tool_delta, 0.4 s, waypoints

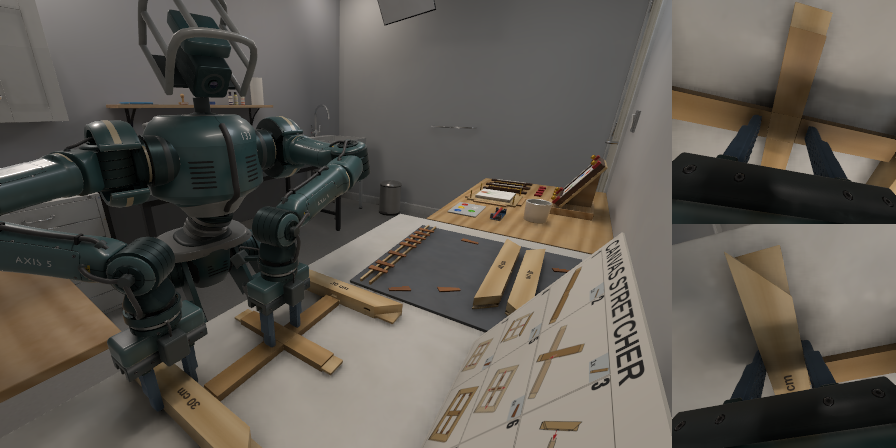R -245 401 359, 2 100 0, 58 -1 81, 43. L -100 396 487, -1 100 0, 59 0 81, 56. Base. Camera 422, 0 35 94, 100 0 0

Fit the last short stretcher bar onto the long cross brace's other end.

R500509500499501501490 L499500503500500500501 B500500500
